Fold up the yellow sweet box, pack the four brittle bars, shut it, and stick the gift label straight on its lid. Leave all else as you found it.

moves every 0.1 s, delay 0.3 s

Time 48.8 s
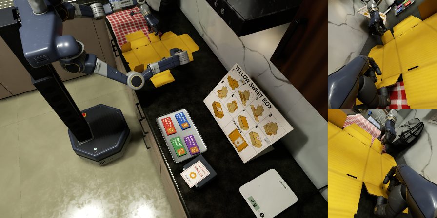C558 R511755511495597523478476595018t516523605i517570607m506543574r491540566l479539560e459715433 L478755575516597482436524573018t516476605i517430608m506457575r490459566l479461560e385713578

R496498503t501501501 Lt501499501
Rt500498503 Lt500500501
Rt500497504 Lt499501501
Rt500496504 Lt499502501
Rt500496504
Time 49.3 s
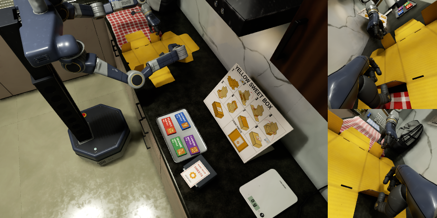C558 R508752516495597523478476595012t518530603i517570607m506543574r491540566l479539560e459715435 L480752571515597482436524573014t519472605i517430608m506457575r490459566l479461560e385712578

Rt501496503 L498500499t499501501
Rt501496503 Lt499501501
hold
Rt501497502 L499499499t500501500
hold
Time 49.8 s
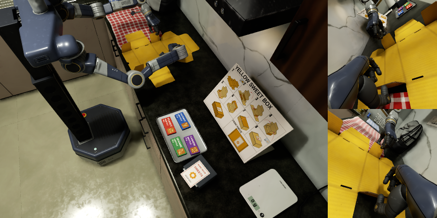C558 R508751516495597524478476595015t517526606i517570607m506543574r491540566l479539560e459715435 L480752571515597482436524573016t517475607i517430608m506457575r490459566l479461560e385712578

hold
R492503513501503500500 L505499489499497499500
R487504526502506500500 L511500479498494498500
R486511530501508501500t500498503 L513505476499491499500
R488519527500510501500 L513512478500489500500
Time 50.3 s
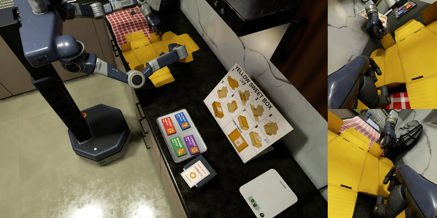C558 R508751516495597524479476595017t517524606i517570607m506543574r491540566l479539560e459715435 L480752570516597482435524573018t517476607i517430608m506457575r490459566l479461560e385712578

R491521522501512500500t499496503 L511516481500488500500t501499499
R492518516501511499500 L508518484500489499500
R493517509501509499500 L504517489500491499500
R495517506501508500500t500500499 L502517492500493500500
R498515504t500501499 L501515495500496500500t500500501e499504497
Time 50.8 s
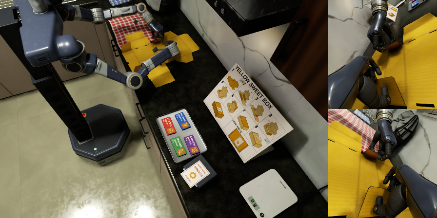C558 R503757531499597525496475597019t517522609i517570607m506543574r491540566l479539560e455721437 L487757559520597484423526559017t517476606i517430608m506457575r490459566l479461560e383719574

R499512502 L501512498
R499506500t500502499 L500506500
R498505500t499502500 L499503499
hold
R499504501500500500500 L500503499500500500500t500501501
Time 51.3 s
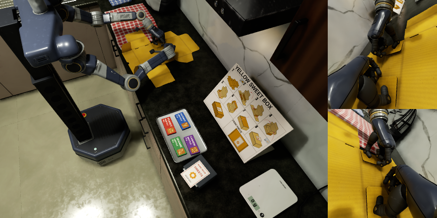C558 R501764533501597526504474596018t517523607i517570607m506543574r491540566l479539560e451726438 L489765556522597485419526552016t518475606i517430608m506457575r490459566l479461560e382723572

hold
Lt500502502
Rt500501501 L499503500500500500500
hold
R499500499500499500500 L498500501
R502484492500497500500t500501502e507492494 L494484508500503500500
R505466482500495500500 L488467516500506500500
R505460472501493500500 L481460521500507499500
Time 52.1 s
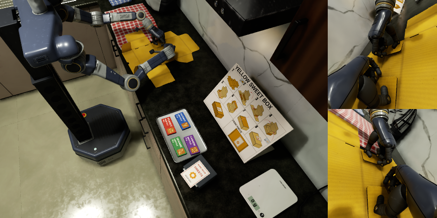C558 R501764533501597526505474597017t517524606i517570607m506543574r491540566l479539560e451726438 L489764556522597486419526552016t517475606i517430608m506457575r490459566l479461560e382723572

R502464465501492500500t500499499 L474464523500507500500t500500499
R502470459500492500500 L469470526500508500500t500499499
R502476456500493500500 L467475527500508500500e485490516
R501482455499493500500 L466482528500507500500e484492514
R500490455498492500500 L464490528500507501500e484494511
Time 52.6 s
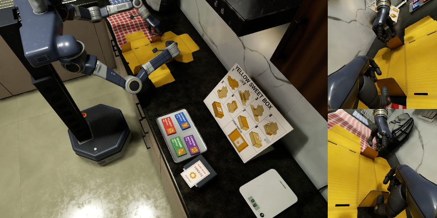C558 R504748520499597526494474596017t517525607i517570607m506543574r491540566l479539560e454722431 L479749566520597484425526561018t517477607i517430608m506457575r490459566l479461560e378719578

R498501455498493500500 L463502526501507502500e484498508
R497512455498493500500 L463512525502507502500e484501506
R496519456497493500500 L462519523502507502500e484503504
R497522456497494500500 L463522523502506503500
R496525460497494500500 L466525521502505503500
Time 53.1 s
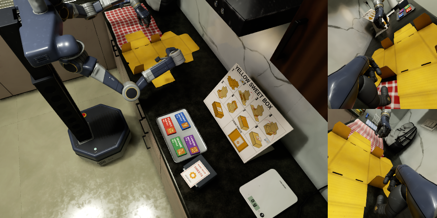C558 R504744495496597524481476595017t517524606i517570607m506543574r491540566l479539560e454721419 L460744581517597483433524570017t517476607i517430608m506457575r490459566l479461560e367717585

R496528467497495500500e494503489 L471528517502505502500
R498531481498497500500e495504495 L483532510
R498533493e496506502 L494533502
R499526499 L499525499
R499515500 L500515499
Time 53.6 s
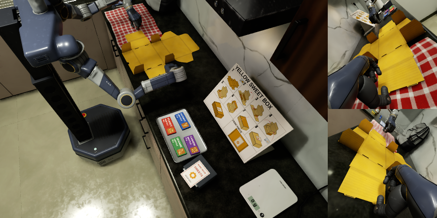C558 R503758475495598519471480594017t517524606i517570607m506543574r491540566l479539560e449724411 L442758592512598485440520578017t517476607i517430608m506457575r490459566l479461560e358720585

R498506500 L499506499
R499502500 L499504499
hold
hold
R498502502t502500501 L500503497
